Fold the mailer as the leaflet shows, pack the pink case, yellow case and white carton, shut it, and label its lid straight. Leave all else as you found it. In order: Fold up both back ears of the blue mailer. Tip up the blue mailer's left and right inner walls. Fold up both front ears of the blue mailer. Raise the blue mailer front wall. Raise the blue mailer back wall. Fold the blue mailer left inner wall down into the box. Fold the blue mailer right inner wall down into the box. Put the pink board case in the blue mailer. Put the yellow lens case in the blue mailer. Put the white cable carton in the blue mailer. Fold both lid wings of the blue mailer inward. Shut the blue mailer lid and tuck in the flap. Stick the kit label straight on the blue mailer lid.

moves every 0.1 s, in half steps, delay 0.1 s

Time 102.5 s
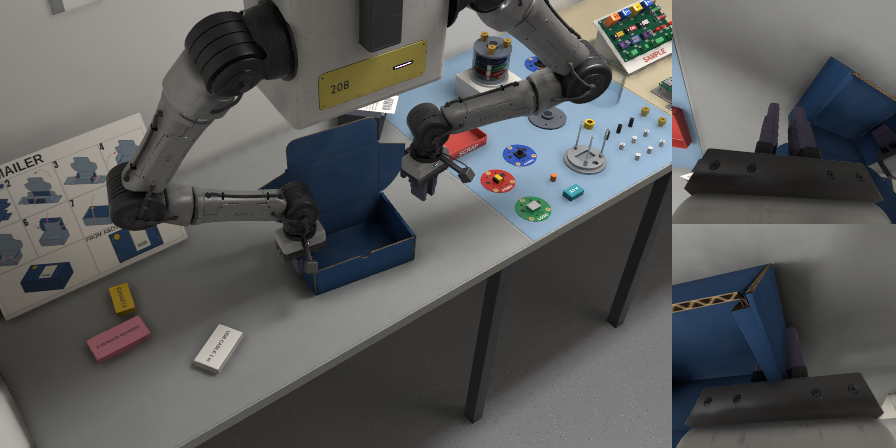C544 R475825553500600500410500457009e403748528 L546798587500600500435500424015e623725611

L558490613503444507500
L519496628504458511500
L480502635506476515500e500458543
L458504633504488516500e487486533
L448506630504494516500
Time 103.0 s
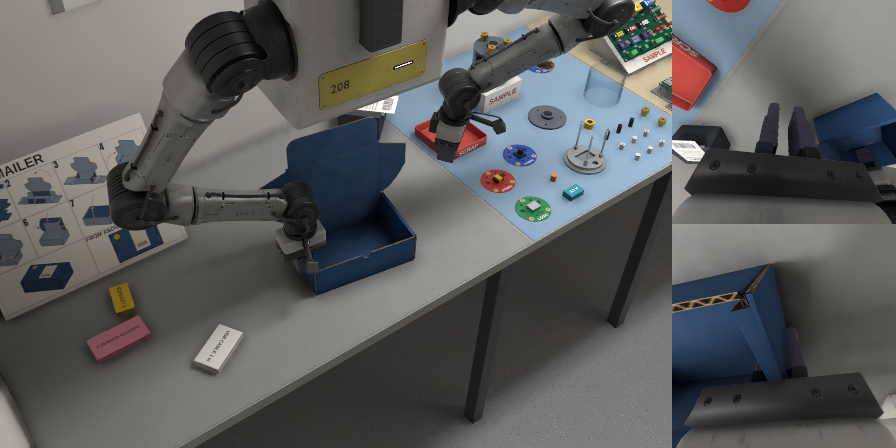C544 R475825553500600500410500457009e403748528 L553797617490599503469500405015e627708626

L447504633507496517500
L447506631507496517500
L447504631505494517500
L445504632505494517500
L447504631505496517500e456524530
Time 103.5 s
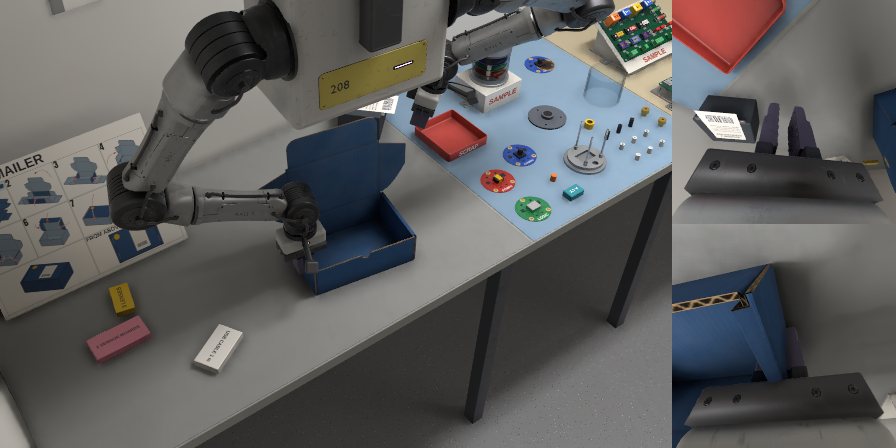C544 R475825553500600500410500457009e403748528 L540798651475597506474499403015e618711636

L448506630507496517500e450528531
L448506630507496517500e444528533
L448504630506494515500e435528537
L450504628504494516500e428530535
L453512615504496516500
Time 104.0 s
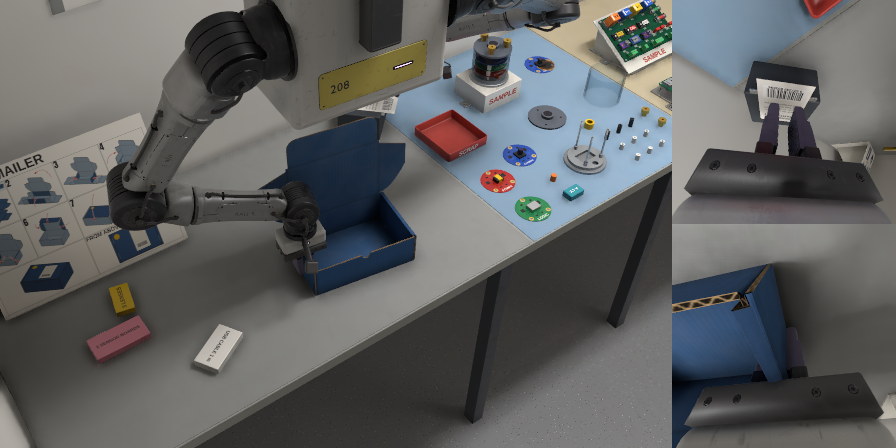C544 R475825553500600500410500457009e403748528 L526799685461592508478499402015e602718644

L462524593504498511500
L476552555503498507500
L489576522
L499582498
L501566491
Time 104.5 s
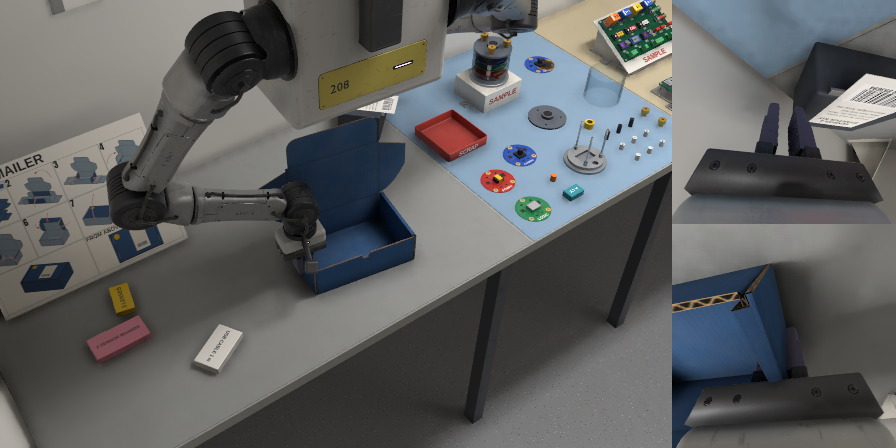C544 R475825553500600500410500457009e403748528 L518810702453588509480499402015e586728646

L501538491
L500516489
L500506478501504497500
L500506468499508498500
L497504454498512501500
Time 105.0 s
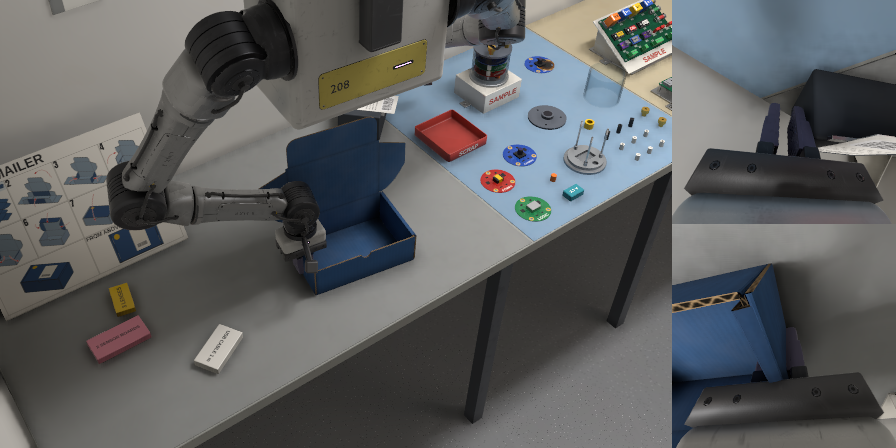C544 R475825554500600500410500457009e403748528 L519817700455588511478501402013e585729645

L490506442498514501500
L486506432498516501500
L485508431498516501500e529508476
L487508434498514501500e526512473
L487508441498512501500e520514475
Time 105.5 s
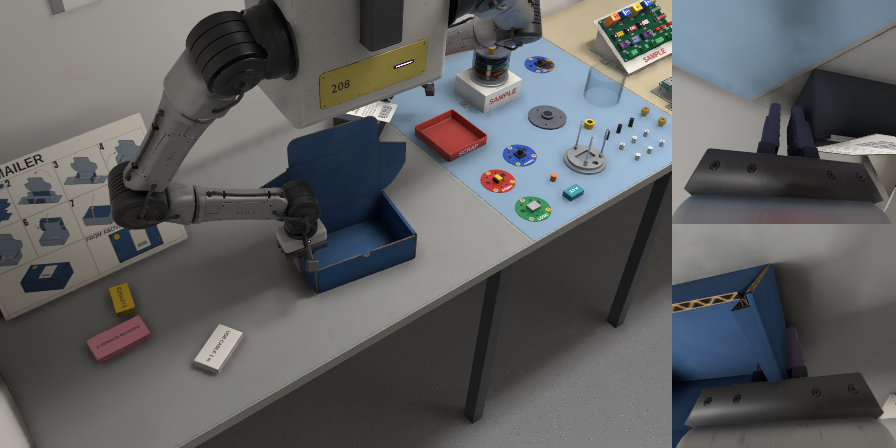C544 R475825554500600500410500457009e403748528 L520816691456588518464501407011e593729641

L482510445496508500500
L481508452
L483498464
L486484475498498501500
L490460485
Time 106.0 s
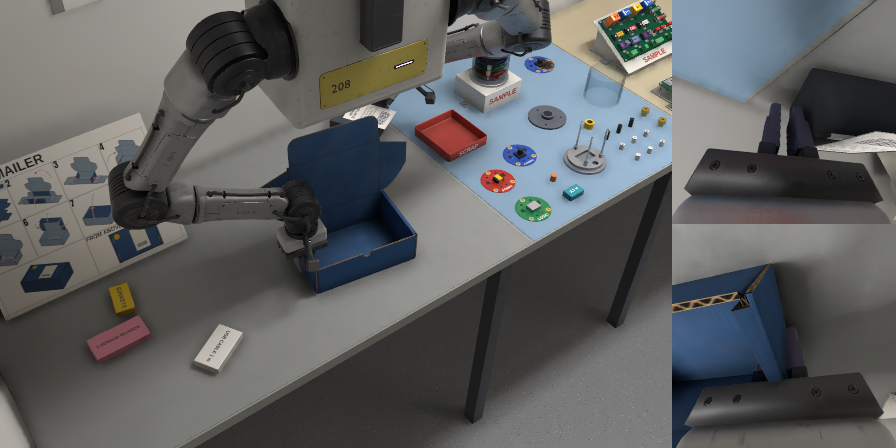C544 R475825554500600500410500457009e403748528 L520815686458588520458501409013e596729639

L492434490
L493418494
L494422490
L498452494
L499482498
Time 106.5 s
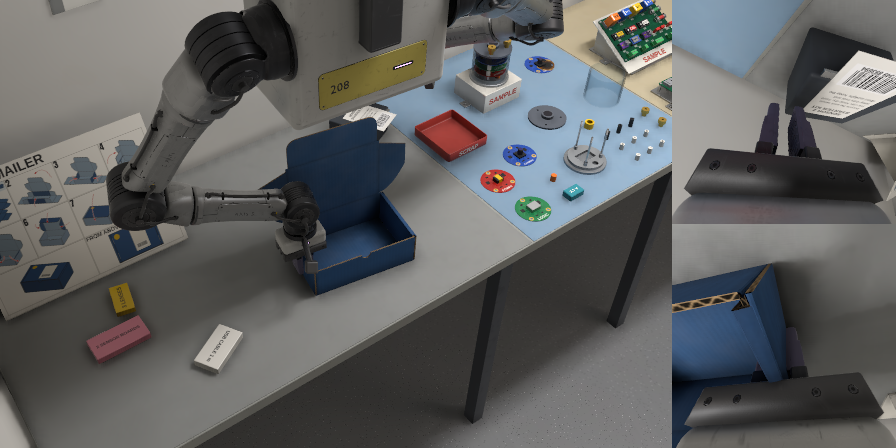C544 R475825553500600500410500457009e403748528 L518799684457588520459500409015e603722641

hold
hold
hold
R498502501500500500540 L510500477499498496505
R496504501500500500540 L521498449497498493500e527496481
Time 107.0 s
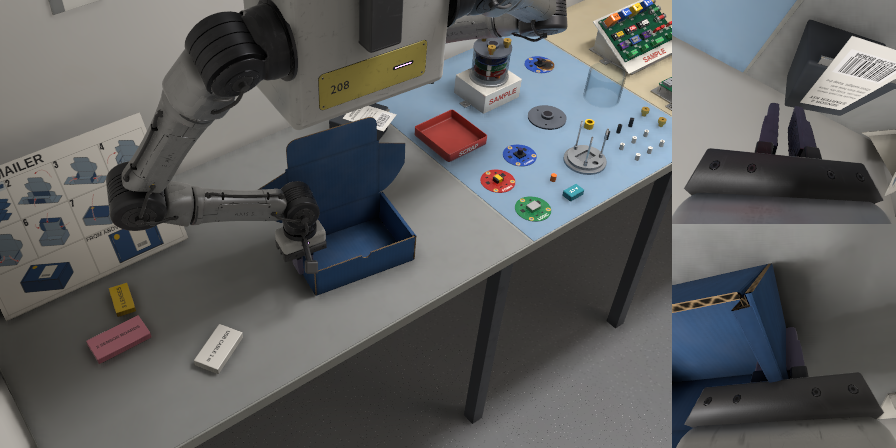C544 R475825553500600500410500457009e403748528 L518798682458589519459500409015e604721641

R496502501500500500540 L535498415496498489500e542492470
R496494501500500500540 L542498395495498487500
R499472498500500500540 L548496382494498485500
R501446497500500500540 L548496378491498484500
R504416494500500500540 L551496374491498484500
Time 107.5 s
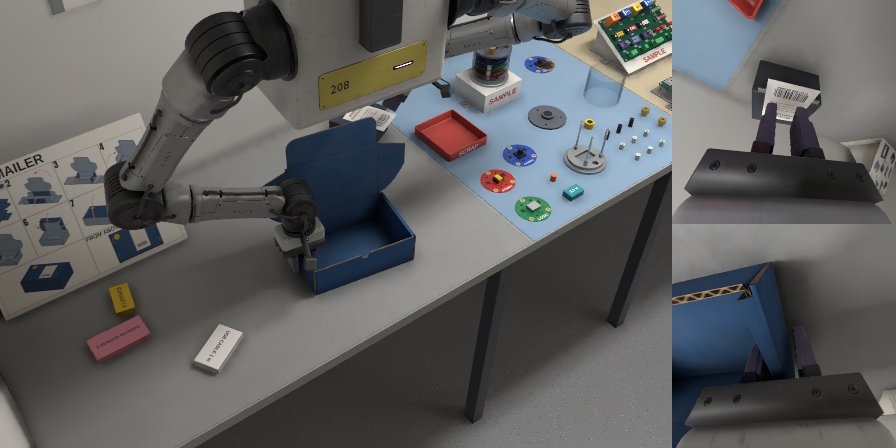C544 R475819553500600500410500457035e401747527 L530797656468594514461501408020e616717633

R500402489500504500538 L551498374493496483500e538486466
R483416483500516500500 L550496377493496483500e534490465
R463442476500532500500 L549496375491496484500
R437470467498550501500 L549496375491498484500
R420488456498562501500 L551498374493498483500
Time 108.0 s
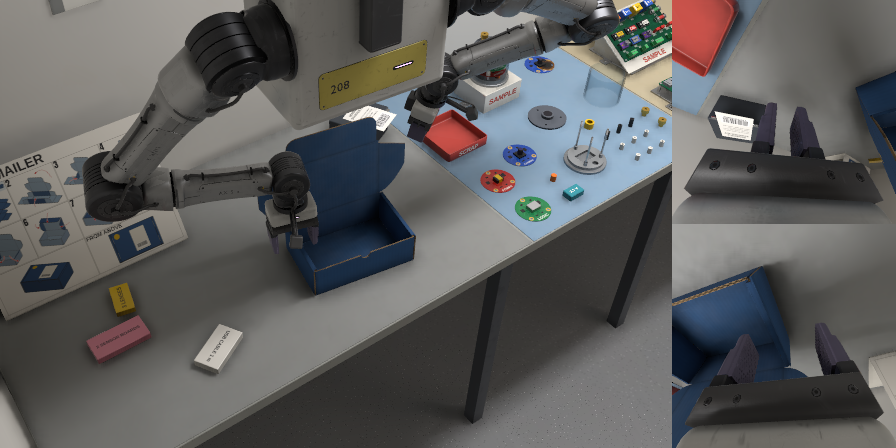C544 R468801548500600500403500477073e391738526 L543796624482598508463500407020e624714625

R400502449500568500500 L551498374493496483500
R388508446500568500500 L549496375493496483500
R380516442500562500500 L547496380493498483500e515512457
R378522441500552500500 L543496392492498486500e515512455
R378526443500544500500 L535498415493498488500
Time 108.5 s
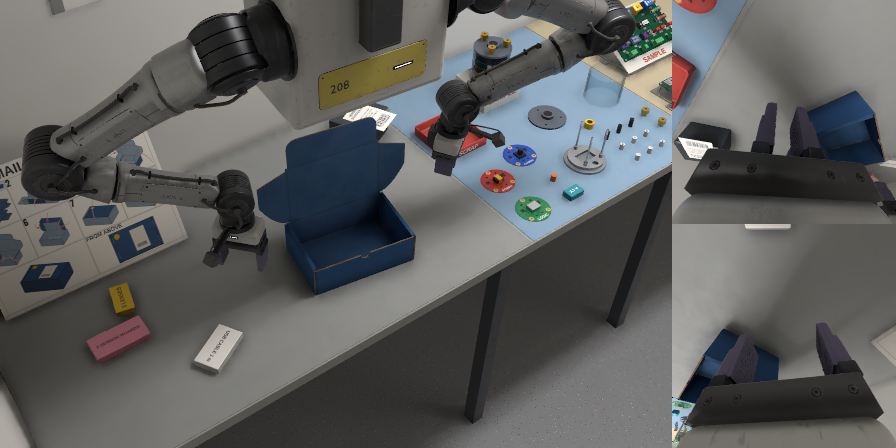C544 R440804534500600500405500532073e372715515 L556795593496600502465500406020e629715615

R377528445501540502500 L524498441496498491500
R377528445501538502500e474426452 L512498470
R378528443500538500500e485436450
R379528445500538500500e493446440
R381528444500538500500e501458442
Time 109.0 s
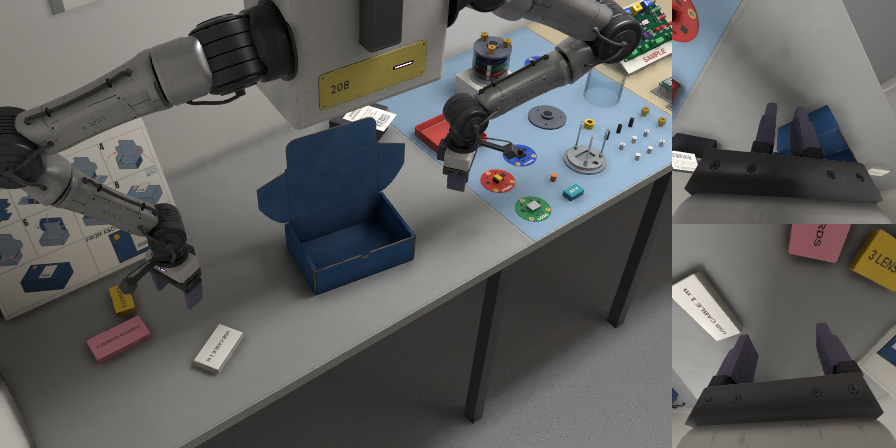C544 R408811519500600500422500563073e367697500 L559794585500600500466500406020e630717612

R384528445500538500500e502468456
R392526450500534500500e502478471
R414520463501526502500e500486485
R440512474501520502500e500496496
R470506488
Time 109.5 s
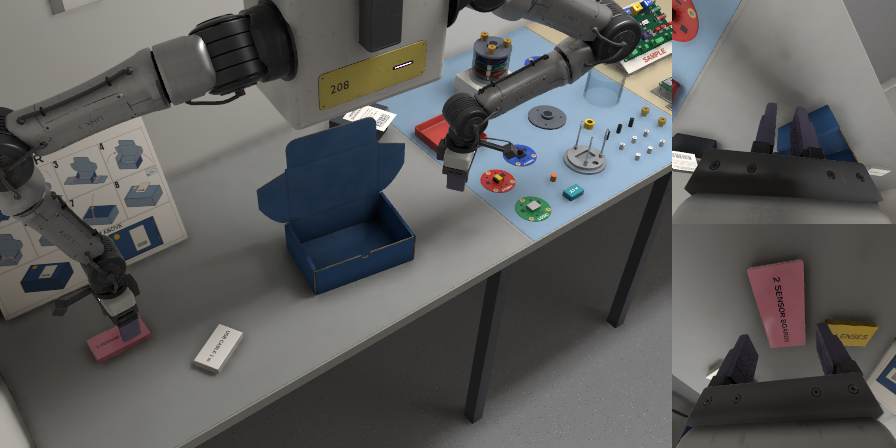C544 R384817507500600501442500581073e367692494 L559794585500600500466500406020e630717612

R490502496
R500500500498500501500
hold
hold
hold
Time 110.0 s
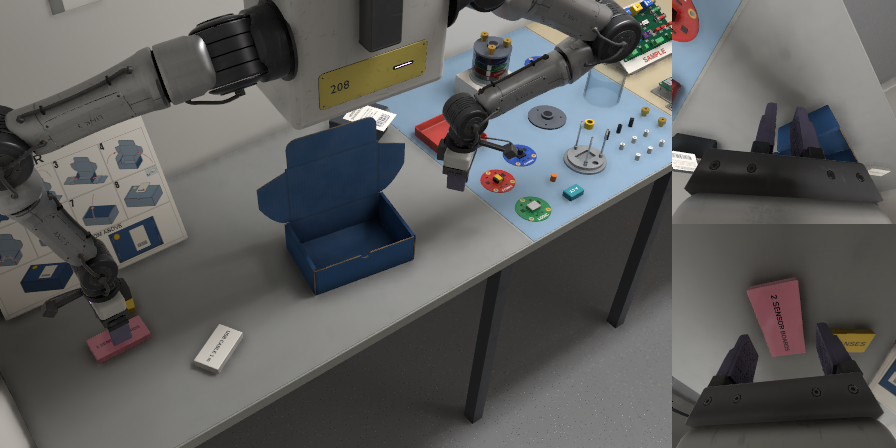C544 R383817507500600500443500582073e367691494 L559794585500600500466500406020e630717612

R506524498
R507544497
R510554498
R504546499
R500528500
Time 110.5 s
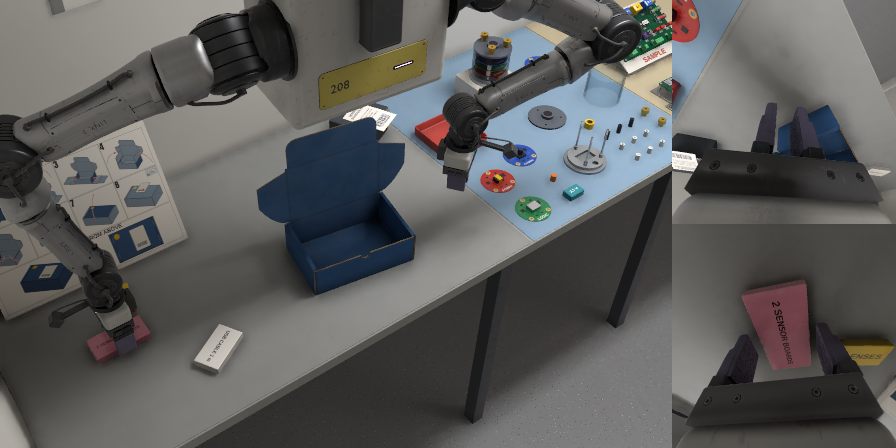C544 R384826506500600500443500582073e368700498 L559794585500600500466500406020e630717612

R500510500
hold
hold
R501500502500500500497
hold
R500500500
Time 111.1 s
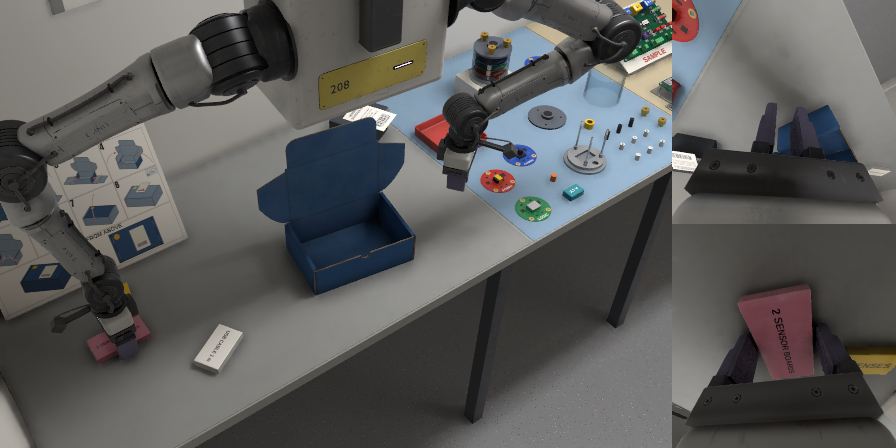C544 R384828506500600500443500582073e369702498 L559794585500600500466500406020e630717612

hold
hold
R500500500500500500497
hold
R500500500500500500497
